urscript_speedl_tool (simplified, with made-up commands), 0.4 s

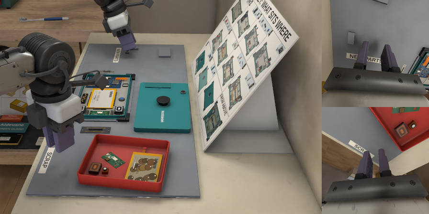R -188 447 587, 0 100 1, 78 0 -63, 17. L -93 464 1104, 34 94 1, 5 -1 -100, 30. Base. Camera 518, 1 53 85, 100 -1 0

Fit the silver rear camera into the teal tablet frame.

right: speedl(in_tool([0.000, 0.000, 0.000, 0.00, 0.00, 0.00]), a=5)
right: rq_move(210)
left: speedl(in_tool([0.000, -0.054, 0.004, 0.00, 0.00, -0.01]), a=5)
left: rq_move(175)
set_base([0.000, 0.000, 0.000])
